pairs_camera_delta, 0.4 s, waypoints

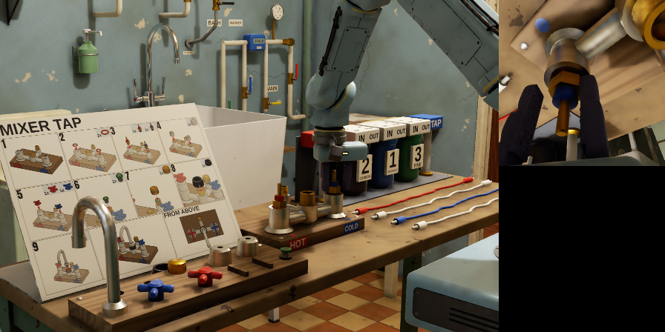R 163 39 1439, 0 98 21, -97 5 -24, 35. Base. Camera 399, 0 -98 -20

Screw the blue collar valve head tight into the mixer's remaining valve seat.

position x=+0 y=+0 z=+0 rotation rx=+0.0 ry=+0.4 rz=+0.1 grip=-20 | base forward=+0 left=+0 turn_left=+0.0
